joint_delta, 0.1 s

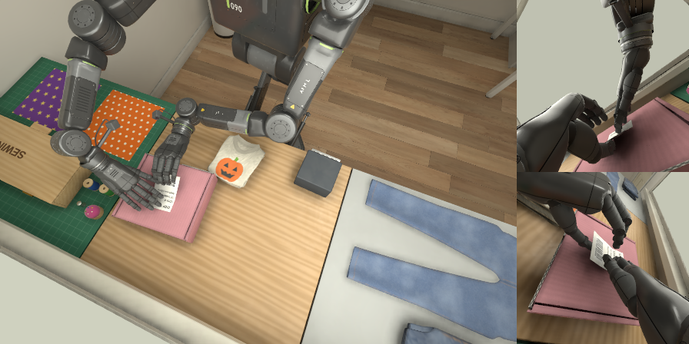R joints 75 18 -95 42 118 -60 -75, 582 -115 62, 0 -10 -99, 5 99 -10, 30, tips 55 104 74, 27 143 96, 4 155 99, -17 145 98, -40 123 85. L joints 35 -2 -75 76 -55 -90 92, 522 -32 106, 72 25 -64, -61 -21 -77, 36, tips 15 -22 124, 21 -73 126, 4 -73 126, -12 -73 122, -28 -75 109. Torso joints 327. Base. Camera 571 352 779, -30 -21 -93, -54 84 -1

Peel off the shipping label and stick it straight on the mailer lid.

R501495493495494498506498t500500500i500500500m499494507r500500499 L498499499502499498499501t500501500i500500500m500500500r500500500l500499500 B500500500
